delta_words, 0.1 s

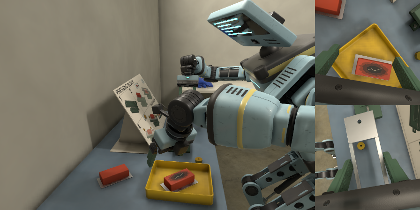R 145 280 988, -9 86 -50, -98 0 19, 57. L 16 331 526, -23 88 41, 87 0 50, 100. Base. Camera 1229, -1 30 95, 100 3 0

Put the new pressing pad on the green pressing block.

R right 0 close 11 L left 49 down 1 away 9 tipleft 1
